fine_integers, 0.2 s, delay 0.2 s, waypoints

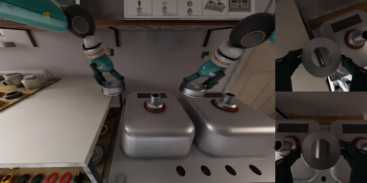R 574 -258 79, 50 4 -87, 9 -100 0, 92, tips 0 -56 146, 12 53 147, -12 54 147. L 575 113 88, 35 -15 -93, -41 -91 -1, 92, tips 0 56 146, 12 -53 147, -12 -53 147. Base. Head 0 30. Camera 198 0 269, 87 0 -50, 0 -100 0
57394,-25770,7888,-30100,-1285,-8011,9202,0,-5572,14588,1152,5316,14693,-1151,5365,14702,57460,11292,8811,29439,-6377,5814,9155,0,5591,14558,1151,-5294,14669,-1152,-5253,14664,0,0,0,1,5219

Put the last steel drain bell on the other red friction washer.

57309,-25733,7922,-30185,-1324,-8033,7704,0,-3203,14509,1151,3431,14694,-1152,3382,14705,57379,11396,8726,29409,-6410,5726,7655,0,3268,14487,1152,-3355,14598,-1151,-3320,14591,-105,-7970,-18,-43,5200
